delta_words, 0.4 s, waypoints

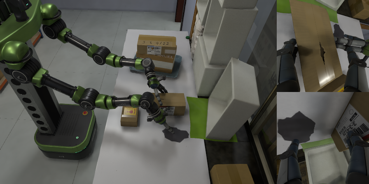R 178 1034 737, 57 75 32, -18 -27 95, 126, tips 0 -75 146, 12 72 147, -12 72 147. L 148 987 873, 51 71 -49, -31 -38 -87, 126, tips 0 75 145, 12 -75 146, -12 -75 146. Camera 1845, -1 73 69, 100 1 0

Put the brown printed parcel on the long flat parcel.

R down 1 away 15 tipaway 0i500503499m500503499 L left 1 near 14i500503501m500503501
